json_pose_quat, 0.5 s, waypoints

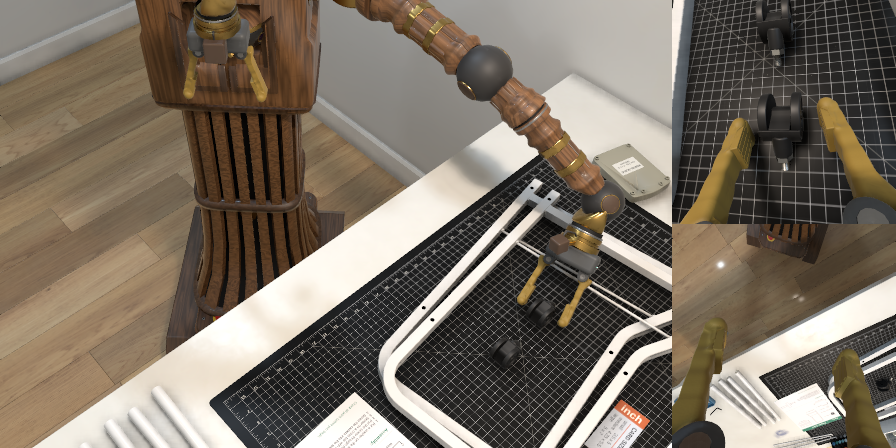R 362 42 1096, 0 0 -100, 0 100 0, 100. L 531 598 776, 60 -40 -70, -55 -84 1, 62. Camera 1299 253 1878, -65 -2 -76, -5 100 1
{"right": {"position": [0.362, 0.042, 1.096], "rotation": [0.000, 0.000, -1.000, 0.001], "gripper": 0.100}, "left": {"position": [0.531, 0.598, 0.776], "rotation": [0.114, 0.883, -0.263, 0.372], "gripper": 0.062}}

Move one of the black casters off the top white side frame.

{"right": {"position": [0.362, 0.043, 1.096]}, "left": {"position": [0.532, 0.598, 0.775], "rotation": [0.109, 0.884, -0.258, 0.374], "gripper": 0.022}}
